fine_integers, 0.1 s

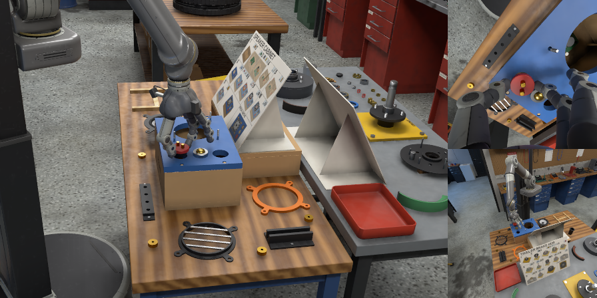R 244 -501 976, 4 1 -100, 97 24 4, 44, tips 0 -35 175, 30 95 176, 0 32 178, -30 95 176. Base. Camera -520 -1633 1694, 56 68 -47, 79 -61 5
24437,-50078,97587,19234,24493,456,4391,0,-3477,17545,3034,9509,17618,0,3244,17758,-3034,9478,17618,0,0,0

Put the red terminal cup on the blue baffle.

24440,-50097,96971,19228,24491,444,2937,0,-2056,17187,3034,9541,17625,0,1071,17099,-3034,9494,17585,3,0,3
